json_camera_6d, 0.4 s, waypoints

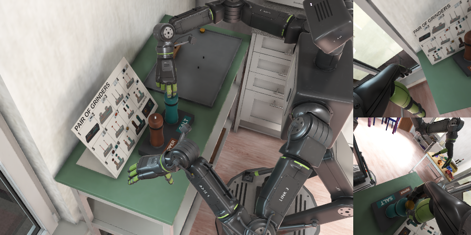R -22 -104 1471, -1 60 80, 9 79 -60, 19, tips 14 29 124, 24 63 126, 6 63 125, -10 40 63, -21 39 56. L -76 187 1204, 0 62 79, 97 18 -15, 96, tips 15 12 123, 21 -106 124, 4 -106 125, -13 -107 122, -28 -104 102. Base. Camera 2085, 0 -62 -78
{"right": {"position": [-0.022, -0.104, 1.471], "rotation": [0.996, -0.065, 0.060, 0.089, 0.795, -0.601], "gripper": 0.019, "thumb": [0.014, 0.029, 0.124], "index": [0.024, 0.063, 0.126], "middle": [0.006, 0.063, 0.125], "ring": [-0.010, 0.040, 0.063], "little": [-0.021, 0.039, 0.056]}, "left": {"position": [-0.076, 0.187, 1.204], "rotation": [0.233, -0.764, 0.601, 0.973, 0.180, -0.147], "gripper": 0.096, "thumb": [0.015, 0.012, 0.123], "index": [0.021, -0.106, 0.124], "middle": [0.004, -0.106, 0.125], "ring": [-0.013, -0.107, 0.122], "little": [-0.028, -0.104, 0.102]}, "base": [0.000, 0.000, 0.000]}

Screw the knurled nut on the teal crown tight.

{"right": {"position": [-0.022, -0.104, 1.471], "rotation": [0.822, 0.457, -0.340, -0.569, 0.649, -0.505], "gripper": 0.004, "thumb": [0.017, 0.039, 0.122], "index": [0.022, 0.056, 0.124], "middle": [0.006, 0.059, 0.124], "ring": [-0.010, 0.040, 0.059], "little": [-0.021, 0.041, 0.053]}, "left": {"position": [-0.076, 0.187, 1.204], "rotation": [0.232, -0.764, 0.602, 0.973, 0.180, -0.147], "gripper": 0.096, "thumb": [0.015, 0.012, 0.123], "index": [0.021, -0.106, 0.124], "middle": [0.004, -0.106, 0.125], "ring": [-0.013, -0.107, 0.122], "little": [-0.028, -0.104, 0.102]}, "base": [0.000, 0.000, 0.000]}
